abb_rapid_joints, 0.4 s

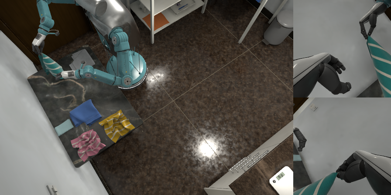R joints 122 28 -91 104 49 -57 69, 617 -1 1112, 46 21 -86, 78 36 50, 0, tips 14 44 123, 22 49 125, 3 47 126. L joints 41 47 -14 123 47 -48 32, 587 200 1021, 52 -47 -71, -75 14 -64, 40, tips 14 -19 124, 22 -74 126, 3 -74 125. Torso joints 209. Base. Camera 483 1157 2409, -20 -31 -93, -81 59 -3
T_ROB_R: MoveAbsJ [122.3,27.9,-91.0,103.9,49.4,-57.0,68.9], vmax, fine, tool0;
T_ROB_R: g_MoveTo 0.0;
T_ROB_R: Set_thumb [13.8,43.5,123.5];
T_ROB_R: Set_index [21.9,49.1,125.3];
T_ROB_R: Set_middle [3.3,46.6,125.9];
T_ROB_L: MoveAbsJ [41.1,47.0,-14.3,123.5,47.0,-48.1,32.3], vmax, fine, tool0;
T_ROB_L: g_MoveTo 39.7;
T_ROB_L: Set_thumb [14.1,-19.3,123.6];
T_ROB_L: Set_index [22.1,-74.2,126.4];
T_ROB_L: Set_middle [3.2,-73.7,125.4];
Set_torso [209.3];
Set_base [0.0,0.0,0.0];

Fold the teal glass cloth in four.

T_ROB_R: MoveAbsJ [122.3,28.0,-91.0,103.9,49.3,-56.9,68.9], vmax, fine, tool0;
T_ROB_R: g_MoveTo 0.2;
T_ROB_R: Set_thumb [20.3,76.8,104.1];
T_ROB_R: Set_index [17.7,23.7,111.4];
T_ROB_R: Set_middle [5.7,33.8,117.8];
T_ROB_L: MoveAbsJ [41.2,47.0,-14.4,123.4,47.0,-48.1,32.2], vmax, fine, tool0;
T_ROB_L: g_MoveTo 38.4;
T_ROB_L: Set_thumb [14.8,-19.9,124.2];
T_ROB_L: Set_index [21.1,-73.2,125.4];
T_ROB_L: Set_middle [3.2,-73.9,125.3];
